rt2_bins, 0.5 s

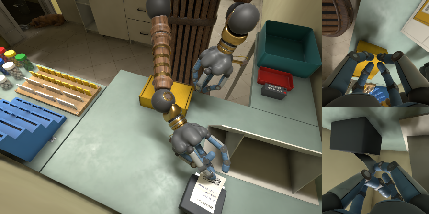R 922 98 914, 67 64 -38, -39 74 55, 0, tips 0 35 120, 7 -1 176, 0 42 179, -8 -1 177. L 576 66 946, 9 -24 -97, 55 82 -15, 19, tips 0 19 179, 19 0 178, 0 -20 179, -19 0 178. Base. Camera 1066 -53 1463, -57 -6 -82, -12 99 1

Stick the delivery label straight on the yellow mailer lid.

0 142 123 174 128 128 128 255 128 128 128 128 128 128 128 128 128 128 128 128 128 128 128 128 128 128 230 128 128 128 128 128 128 128 128 128 128 128 128 128 128 128
